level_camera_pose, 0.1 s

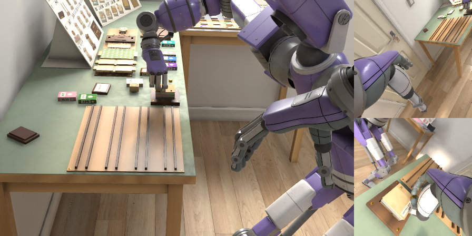R -32 639 1310, 0 100 0, 29 0 -96, 1, tips 16 35 106, 21 58 109, 7 44 70, -10 42 62. L 165 353 496, 0 100 1, 90 0 -44, 96, tips 15 12 123, 21 -106 124, 4 -106 125, -13 -107 122. Base. Camera 676, 2 49 87, 100 -4 0
R492660578500600500529500404001t500500500i500500500m500500500r500500500 L541588374500600501590500456096t500500500i500500500m500500500r500500500 B500500500

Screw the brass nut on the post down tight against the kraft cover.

R492660578500600500529500404000t504507496i500492496m500500499r500500499
